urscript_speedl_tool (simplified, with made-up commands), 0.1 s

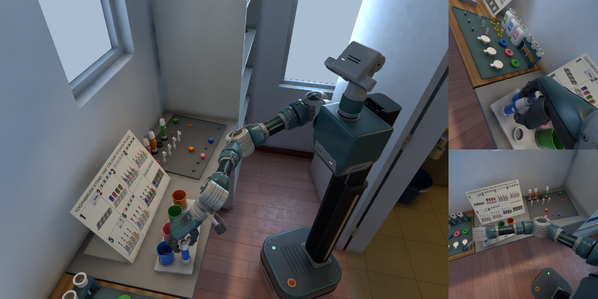R -110 880 507, -3 100 -1, -92 -3 -39, 33, tips 15 23 125, 23 71 126, 6 71 125, -10 40 63, -22 39 57. Base. Camera 1002, 2 66 75, 100 -2 0

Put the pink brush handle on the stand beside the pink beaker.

speedl(in_tool([0.000, 0.003, -0.090, 0.00, 0.00, 0.00]), a=5)
rq_move(146)
set_thumb([0.000, 0.000, 0.000])
set_index([0.000, 0.000, 0.000])
set_middle([0.005, 0.010, 0.000])
set_ring([0.000, 0.000, 0.000])
set_little([0.004, -0.008, 0.011])
set_base([0.000, 0.000, 0.00])
